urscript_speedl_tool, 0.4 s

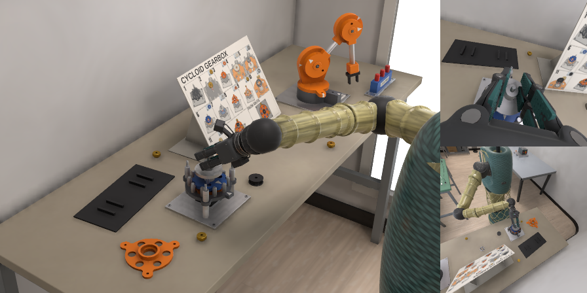R -25 889 1427, -60 60 52, 66 0 75, 24. Base. Camera 1888, 1 51 86, 100 -1 0

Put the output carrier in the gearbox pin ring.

speedl(in_tool([-0.015, -0.002, 0.010, 0.01, 0.02, 0.01]), a=5)
rq_move(255)
set_base([0.000, 0.000, 0.000])
